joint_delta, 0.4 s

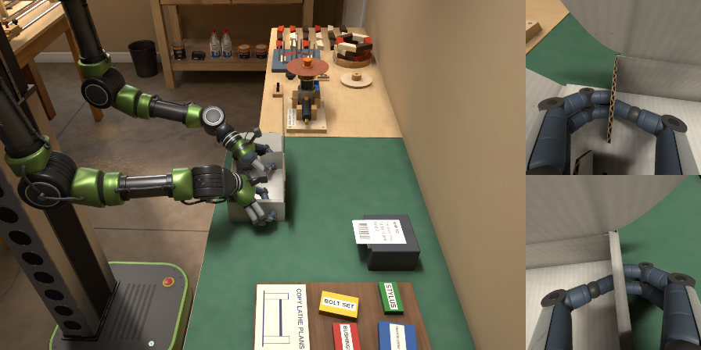R joints -11 0 87 44 -50 67, 599 -80 22, 66 0 -75, 0 -100 0, 3, tips 0 -4 125, 12 16 131, -12 17 129. L joints -6 -5 85 58 -37 44, 600 136 16, 81 8 -58, 9 -100 -2, 0, tips 0 5 126, 12 -9 129, -12 -9 131. Torso joints 738. Base. Camera 641 -872 813, -6 77 -64, 100 6 -3

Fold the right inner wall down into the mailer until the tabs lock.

R524505494548462461497t500508495i500484493m500494496 L502501487535504457501t500490493i500517486m500513493 B500500500
